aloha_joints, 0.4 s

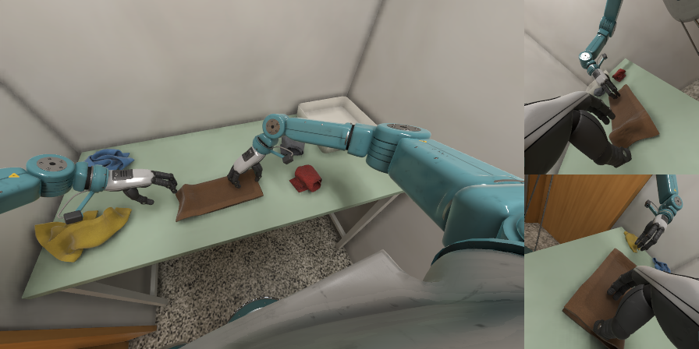R joints 67 35 -76 78 98 -57 -56, 508 -124 832, 0 0 -100, 6 100 0, 51, tips 15 14 124, 21 80 126, 4 80 125. L joints 94 40 -116 80 -25 39 91, 517 135 887, 3 -24 -97, -8 97 -24, 58, tips 15 -10 125, 21 -84 126, 4 -83 125. Torso joints 309. Base. Head -22 52. Camera 137 -28 1357, 57 -23 -79, -38 -93 0
[1.641, 0.707, -2.032, 1.389, -0.434, 0.685, 1.583, 0.61, 0.015, -0.010, 0.125, 0.021, -0.084, 0.126, 0.004, -0.083, 0.125, 1.175, 0.610, -1.334, 1.357, 1.704, -0.996, -0.982, 0.53, 0.015, 0.014, 0.124, 0.021, 0.080, 0.126, 0.004, 0.080, 0.125, 0.309, 0.000, 0.000, 0.000, -0.385, 0.908]

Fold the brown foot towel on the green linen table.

[1.635, 0.718, -2.023, 1.393, -0.427, 0.687, 1.574, 0.61, 0.015, -0.010, 0.125, 0.021, -0.084, 0.126, 0.004, -0.083, 0.125, 1.157, 0.601, -1.333, 1.336, 1.699, -0.984, -1.000, 0.53, 0.015, 0.014, 0.124, 0.021, 0.080, 0.126, 0.004, 0.080, 0.125, 0.309, 0.000, 0.000, 0.000, -0.382, 0.908]
